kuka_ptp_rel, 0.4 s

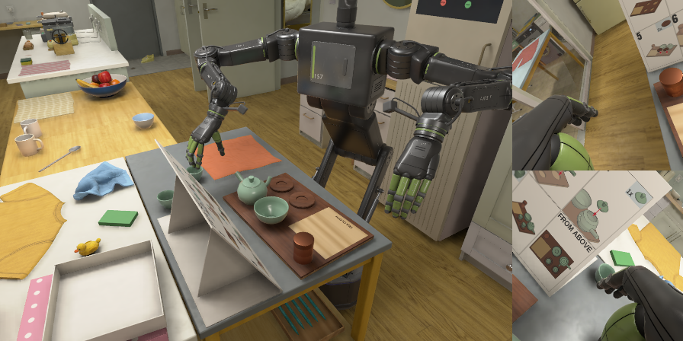R joints 79 51 -91 110 44 -69 74, 519 -202 884, 0 1 -100, 100 -9 0, 96, tips 15 -9 124, 21 101 126, 4 102 125, -13 102 122, -28 102 104. L joints 73 78 -68 105 71 -63 30, 498 405 977, 0 -1 -100, -100 -1 0, 96, tips 15 12 123, 21 -104 125, 4 -106 126, -12 -107 122, -28 -104 102. Torso joints 403. Base. Camera 1184 562 1444, -65 -55 -52, -63 78 -3

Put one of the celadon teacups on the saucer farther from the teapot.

R: PTP_REL {A1 0.16, A2 -7.50, A3 2.33, A4 -23.90, A5 7.08, A6 9.08, A7 -15.57}
L: PTP_REL {A1 -0.01, A2 0.08, A3 0.00, A4 0.11, A5 -0.01, A6 0.03, A7 0.05}
